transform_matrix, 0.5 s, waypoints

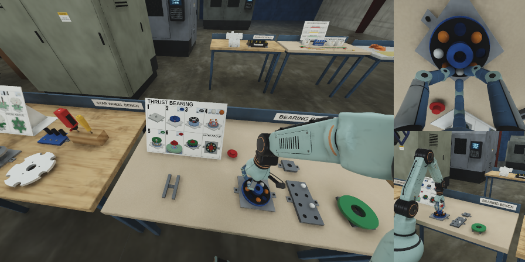R 381 95 51, -1 0 -100, -44 90 0, 21, tips 0 -19 146, 16 9 146, -16 9 146. Base. Camera 52 236 632, 67 22 -70, 31 -95 0
matrix: -0.897 -0.443 -0.007 0.381 -0.443 0.897 0.002 0.095 0.005 0.005 -1.000 0.051; gripper: 0.021; thumb: 0.000 -0.019 0.146; index: 0.016 0.009 0.146; middle: -0.016 0.009 0.146
base: 0.000 0.000 0.000

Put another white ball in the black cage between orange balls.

matrix: -0.911 -0.413 -0.005 0.380 -0.413 0.911 0.003 0.048 0.003 0.005 -1.000 0.083; gripper: 0.025; thumb: 0.000 -0.021 0.147; index: 0.018 0.010 0.147; middle: -0.018 0.010 0.147
